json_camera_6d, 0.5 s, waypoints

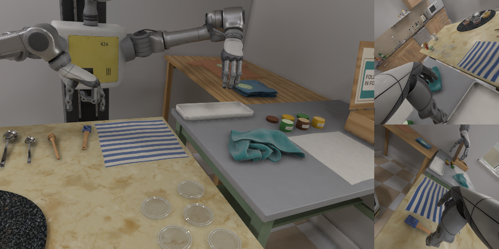R -323 -58 897, -12 89 43, 96 1 26, 55, tips 11 2 134, 16 100 136, 7 47 80, -11 43 72. L 136 -162 1016, -13 89 44, -6 -45 89, 86, tips 10 0 134, 25 -102 136, 6 -103 135, -11 -103 131. Base. Camera 1245, 13 -89 -44
{"right": {"position": [-0.323, -0.058, 0.897], "rotation": [-0.233, -0.451, 0.862, 0.965, 0.006, 0.264], "gripper": 0.055, "thumb": [0.011, 0.002, 0.134], "index": [0.016, 0.100, 0.136], "middle": [0.007, 0.047, 0.080], "ring": [-0.011, 0.043, 0.072]}, "left": {"position": [0.136, -0.162, 1.016], "rotation": [-0.990, -0.089, -0.110, -0.059, -0.446, 0.893], "gripper": 0.086, "thumb": [0.010, 0.000, 0.134], "index": [0.025, -0.102, 0.136], "middle": [0.006, -0.103, 0.135], "ring": [-0.011, -0.103, 0.131]}, "base": [0.000, 0.000, 0.000]}

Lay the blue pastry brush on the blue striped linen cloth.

{"right": {"position": [-0.327, -0.040, 0.906], "rotation": [-0.235, -0.450, 0.862, 0.964, 0.005, 0.265], "gripper": 0.029, "thumb": [0.014, 0.020, 0.123], "index": [0.016, 0.079, 0.124], "middle": [0.007, 0.047, 0.081], "ring": [-0.011, 0.043, 0.072]}, "left": {"position": [0.136, -0.162, 1.016], "rotation": [-0.990, -0.089, -0.110, -0.059, -0.446, 0.893], "gripper": 0.049, "thumb": [0.014, -0.019, 0.134], "index": [0.025, -0.081, 0.136], "middle": [0.006, -0.081, 0.135], "ring": [-0.011, -0.082, 0.131]}, "base": [0.000, 0.000, 0.000]}
